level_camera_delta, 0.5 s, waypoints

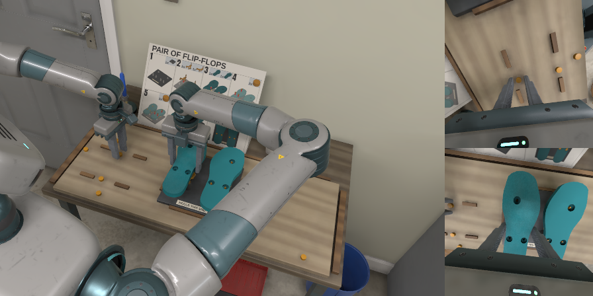R -38 870 736, 0 100 1, 95 0 -31, 71. L -264 937 833, 0 100 0, -45 0 -89, 30. Base. Camera 978, 6 73 68, 100 -9 0

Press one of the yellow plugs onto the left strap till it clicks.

R499503500500500500507 L500504501500500500470 B500500500
